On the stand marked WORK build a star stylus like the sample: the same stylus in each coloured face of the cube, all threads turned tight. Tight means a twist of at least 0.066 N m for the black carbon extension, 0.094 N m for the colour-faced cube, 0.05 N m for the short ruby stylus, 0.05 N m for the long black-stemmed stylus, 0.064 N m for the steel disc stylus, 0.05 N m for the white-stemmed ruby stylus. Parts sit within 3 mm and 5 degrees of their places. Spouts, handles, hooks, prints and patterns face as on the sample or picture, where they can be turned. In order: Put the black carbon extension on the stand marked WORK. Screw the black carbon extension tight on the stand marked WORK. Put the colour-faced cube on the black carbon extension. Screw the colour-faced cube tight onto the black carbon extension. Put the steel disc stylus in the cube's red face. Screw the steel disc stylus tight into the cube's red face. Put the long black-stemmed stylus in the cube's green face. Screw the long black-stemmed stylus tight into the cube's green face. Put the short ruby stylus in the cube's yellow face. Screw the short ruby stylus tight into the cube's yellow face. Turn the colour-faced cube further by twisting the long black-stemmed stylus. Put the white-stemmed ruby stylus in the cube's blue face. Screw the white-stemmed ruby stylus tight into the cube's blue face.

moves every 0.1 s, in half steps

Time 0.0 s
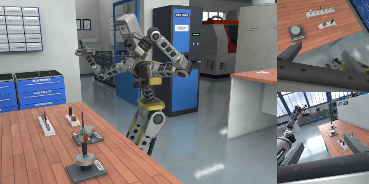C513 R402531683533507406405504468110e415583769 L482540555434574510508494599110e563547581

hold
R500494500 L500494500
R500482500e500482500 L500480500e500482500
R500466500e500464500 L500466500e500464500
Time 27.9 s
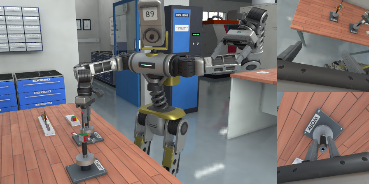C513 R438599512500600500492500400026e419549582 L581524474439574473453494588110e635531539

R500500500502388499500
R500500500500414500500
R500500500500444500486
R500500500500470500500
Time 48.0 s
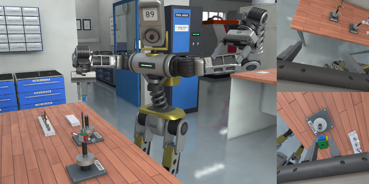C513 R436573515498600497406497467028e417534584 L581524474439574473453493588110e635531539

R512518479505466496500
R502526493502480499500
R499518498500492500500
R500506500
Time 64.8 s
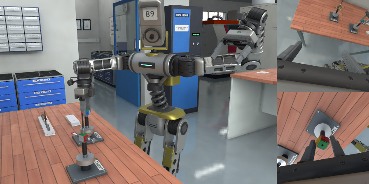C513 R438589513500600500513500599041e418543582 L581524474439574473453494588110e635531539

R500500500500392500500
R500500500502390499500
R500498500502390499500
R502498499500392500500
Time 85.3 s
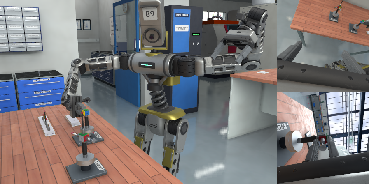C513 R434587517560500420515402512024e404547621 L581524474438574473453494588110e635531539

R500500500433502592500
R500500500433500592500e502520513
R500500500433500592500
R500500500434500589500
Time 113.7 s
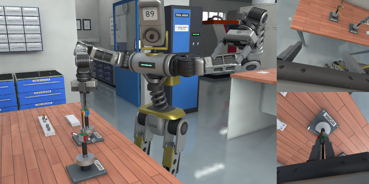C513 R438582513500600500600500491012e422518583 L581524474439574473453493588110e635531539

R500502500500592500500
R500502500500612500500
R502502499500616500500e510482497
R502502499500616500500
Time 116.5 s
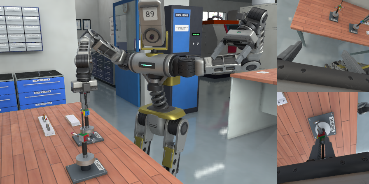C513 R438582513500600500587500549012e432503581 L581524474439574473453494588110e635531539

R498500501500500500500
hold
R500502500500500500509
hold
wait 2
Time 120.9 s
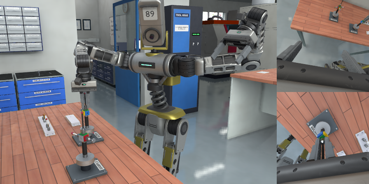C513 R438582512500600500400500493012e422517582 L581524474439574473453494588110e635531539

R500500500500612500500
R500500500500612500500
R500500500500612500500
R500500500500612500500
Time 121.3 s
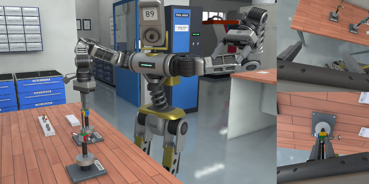C513 R438582513500600500430500571012e424514582 L581524474439574473453494588110e635531539

R499500498500612500500e513478498
R499500498500612500500
R500500500500612500500
R500500500500612500500
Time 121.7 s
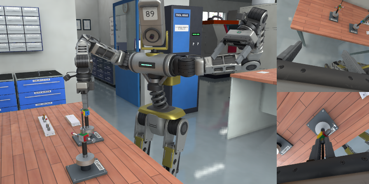C513 R438582512500600500508500600012e427510582 L581524474439574473453494588110e635531539

R500500500500612500500
R500498500500612500500
R500498500500608500500
R500498500500584500500e519480496
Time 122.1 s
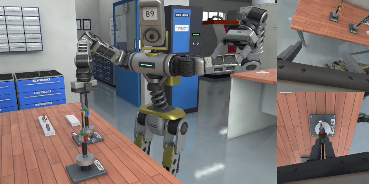C513 R438582512500600500580500560012e430506581 L581524474439574473453494588110e635531539

R500498500500554500509
R500498500500526500500
R500500500500508500500
hold
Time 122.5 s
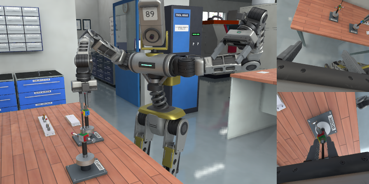C513 R438582512500600500593500538021e432504581 L581524474439574473453494588110e635531539

hold
hold
R500500500500452500500
R500500500500404500500
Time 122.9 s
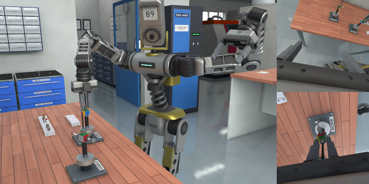C513 R438582512500600500580500560021e431505581 L581524474438574473453493588110e635531539

R498500501500390500500
R500500500500390500500
R502500499498388501500
R500502500498388501500
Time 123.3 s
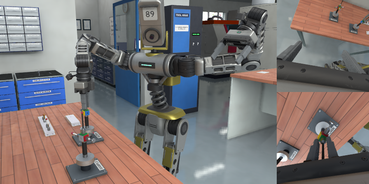C513 R438582512500600499508501600021e427509582 L581524474438574473453493588110e635531539

R500502500501388502500
R498500501501388502500
R500500500500388500500e491514502
R500500500500388500500
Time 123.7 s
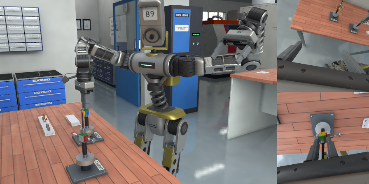C513 R438582512500600500430500571021e424513582 L581524474438574473453494588110e635531539

R500500500500388500500
R500500500500388500500
R500502500500388500500
R500500500500388500500
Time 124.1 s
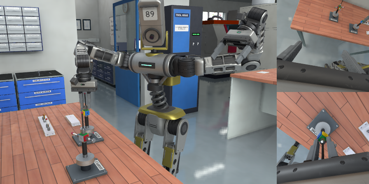C513 R438582512500600499400500493021e422517583 L581524474439574473453494588110e635531539

R500500500500388500500e496510498
R500500500500388500500
R500502500500388500500
R500502500500388500500
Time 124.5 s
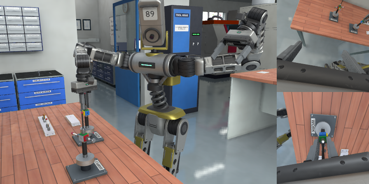C513 R438583512500600499440500420021e421520583 L581524474439574473453494588110e635531539

R500500500501388502500
R501500502501392502500
R500500500500416500500
R500500500500446500488e500500500
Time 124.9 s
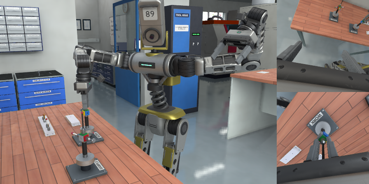C513 R438583513500600499506500400015e420523583 L581524474439574473453494588110e635531539

R500500500500472500500
hold
hold
R500500500500548500500
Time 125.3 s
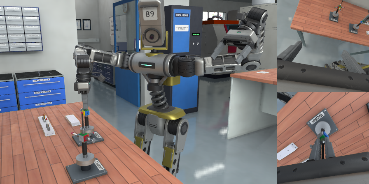C513 R438583512500600500509500400012e420523583 L581524474439574473453494588110e635531539

R500500500500596500500
R500500500500610500500
R500498500500610500500e506484501
R500498500500612500500
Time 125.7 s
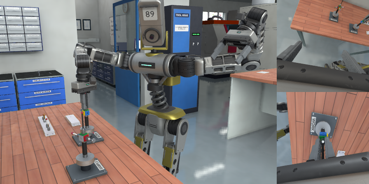C513 R438583512500600500432500427012e421521582 L581524474439574473453494588110e635531539

R500498500500614500500
R500498500498612501500
R500498500498612501500e507480500
R500498500500612500500
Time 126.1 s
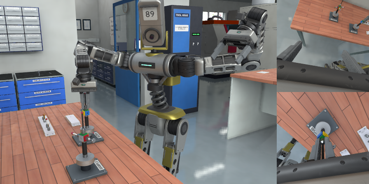C513 R438583513500600500400500504012e422518582 L581524474439574473453493588110e635531539

R500498500500612500500
R500498500498612501500
R500498500498612501500
R500498500500612500500e513478498
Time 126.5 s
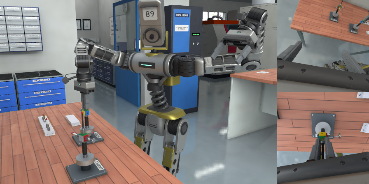C513 R438583512500600500437500578012e424514582 L581524474439574473453494588110e635531539

R500498500500612500500
R500498500500612500500
R500498500500612500500
R500498500500612500500
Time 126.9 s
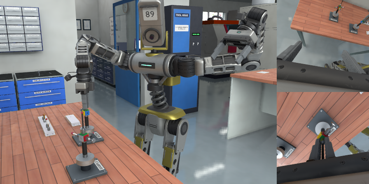C513 R438583512500600500518500598012e426510582 L581524474439574473453494588110e635531539

R500498500500612500500
R500498500500612500500
R500498500500608500500e521474495
R500498500500582500500
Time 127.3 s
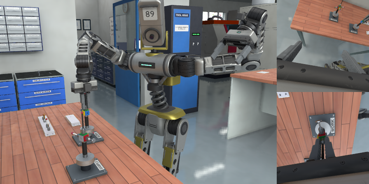C513 R438583512500600499584500555012e430505581 L581524474439574473453493588110e635531539

R500498500501554502510
R500498500500528500509
hold
hold
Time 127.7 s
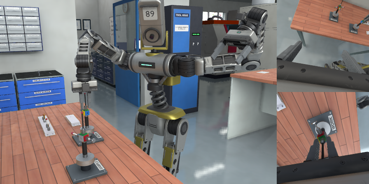C513 R438582512500600499592500539021e432504581 L581524474439574473453494588110e635531539

hold
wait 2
R500500500500454500500
R500500500500406500500
R498500501500388500500
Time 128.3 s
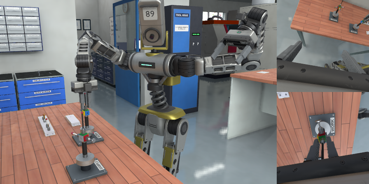C513 R438582512500600499573500568021e430506581 L581524474438574473453494588110e635531539

R498502501501388502500
R501502502501388502500
R500500500500388500500
R500500500500388500500
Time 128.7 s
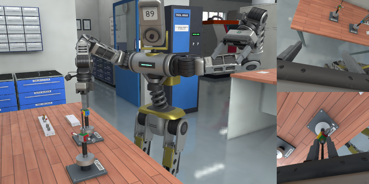C513 R438583513500600500496500600021e426511582 L581524474438574473453493588110e635531539

R500500500500388500500
R500500500500388500500
R500500500500388500500e494512499
R500500500500388500500
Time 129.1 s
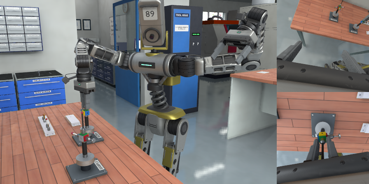C513 R438583513500600500422500563021e424515582 L581524474439574473453494588110e635531539

R502500499500388500500
R500502500500388500500
R500500500500388500500
R500500500500388500500
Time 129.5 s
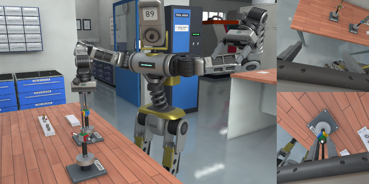C513 R438583513500600500402500482021e422518583 L581524474439574473453494588110e635531539

R500500500500388500500
R500502500500388500500e497508500
R500500500501388502500
R500500500501388502500
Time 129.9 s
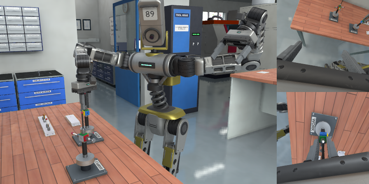C513 R438583513500600500449500414021e421521582 L581524474439574473453494588110e635531539

R500502500502392499500
R498500501502416499500
R500500500500446500488
R500500500500472500500
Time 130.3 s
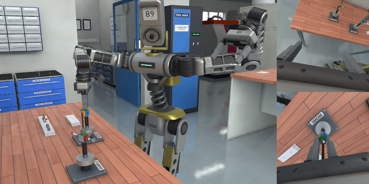C513 R438583513500600500510500401012e420523582 L581524474439574473453494588110e635531539

hold
hold
R500500500500548500500
R500500500500594500500
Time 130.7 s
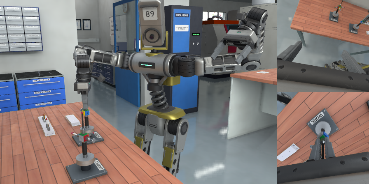C513 R438583512500600500500500400012e420523582 L581524474439574473453494588110e635531539

R500500500498610501500e506480501
R500500500498612501500
R500500500500612500500
R500500500500612500500
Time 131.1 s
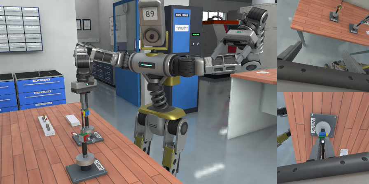C513 R438583512500600500425500434012e421520582 L581524474439574473453494588110e635531539

R500500500498612501500
R500500500498612501500
R500500500500612500500
R500500500500612500500e509480498
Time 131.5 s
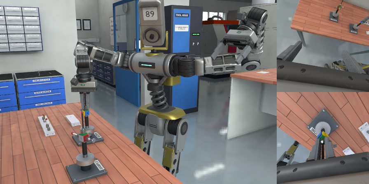C513 R438583512500600500401500513012e422518582 L581524474439574473453494588110e635531539

R500500500500612500500
R500500500500612500500
R500500500500614500500
R500500500501612502500
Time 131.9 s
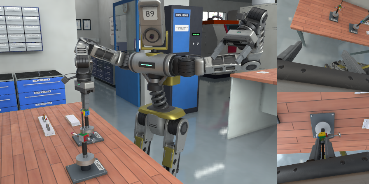C513 R438583512500600500445500584012e424514582 L581524474439574473453494588110e635531539

R500500500501612502500e516478495
R500500500500612500500
R500500500500612500500
R500500500500612500500
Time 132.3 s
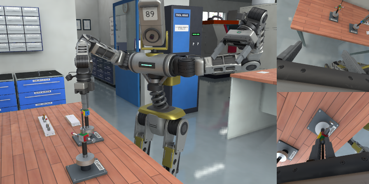C513 R438583512500600500527500596012e427509581 L581524474439574473453494588110e635531539

R500500500501612502500
R500500500501608502500
R500500500500582500500
R500500500500554500509
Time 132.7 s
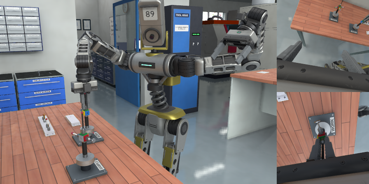C513 R438583512500600500586500551012e430506581 L581524474439574473453494588110e635531539

R500500500500528500500
hold
hold
R498500501500500500500
hold
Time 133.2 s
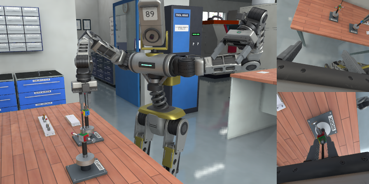C513 R438583513500600500592500539021e431505581 L581524474439574473453494588110e635531539

hold
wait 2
R500500500500452500500
R500500500500404500500
R500500500500388500500e487514502
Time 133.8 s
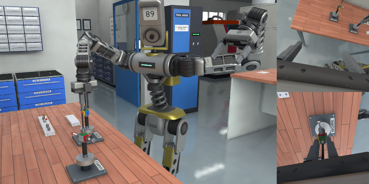C513 R438583513500600500572500569021e429507581 L581524474438574473453494588110e635531539

R502500499500388500500
R503500500500388500500
R500500500500388500500
R498500501500388500500
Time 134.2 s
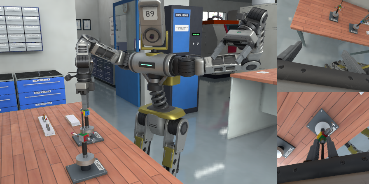C513 R438583513500600500495500600021e426511582 L581524474439574473453494588110e635531539

R498500501500388500500
R500500500500388500500
R502500499500388500500
R500500500500388500500
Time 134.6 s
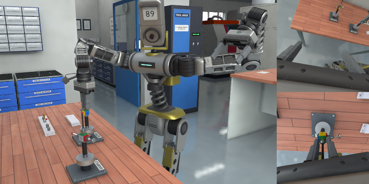C513 R438583513500600500421500562021e423515582 L581524474439574473453494588110e635531539

R500502500500388500500e496510501
R500500500500388500500
R502500499500386500500
R500500500500386500500
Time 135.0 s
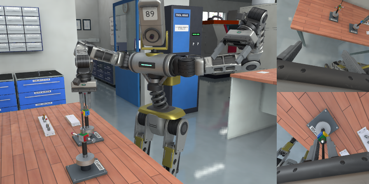C513 R438583512500600500402500480021e422518582 L581524474438574473453494588110e635531539

R498500501500388500500
R500500500500388500500
R500500500500388500500
R500500500500388500500e497508500
